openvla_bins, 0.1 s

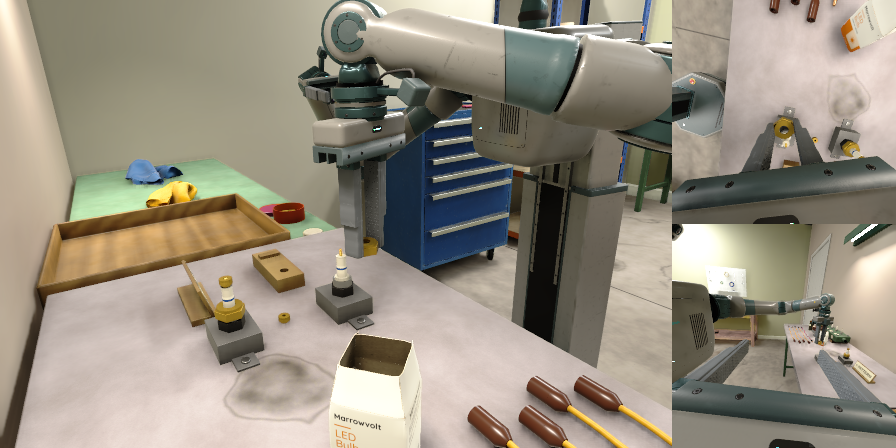R 39 -320 1057, 41 37 -83, -91 25 -34, 128. L 39 25 585, 5 94 33, -66 28 -70, 34. Camera 333, -5 -94 -32

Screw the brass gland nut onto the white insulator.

128 128 128 128 128 128 255 125 129 131 128 126 127 53
